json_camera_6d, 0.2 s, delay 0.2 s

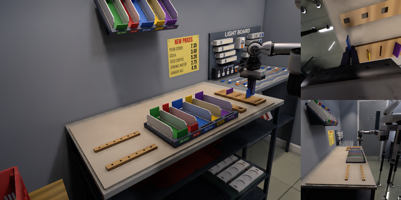R 534 -48 1050, 10 92 37, -54 -26 80, 4. Base. Camera 484, -9 -93 -36
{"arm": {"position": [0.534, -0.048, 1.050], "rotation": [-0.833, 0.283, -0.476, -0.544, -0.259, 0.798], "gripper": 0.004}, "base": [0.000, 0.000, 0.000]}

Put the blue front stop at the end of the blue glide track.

{"arm": {"position": [0.457, -0.039, 0.994], "rotation": [-0.831, 0.294, -0.472, -0.544, -0.257, 0.798], "gripper": 0.000}, "base": [0.000, 0.000, 0.000]}
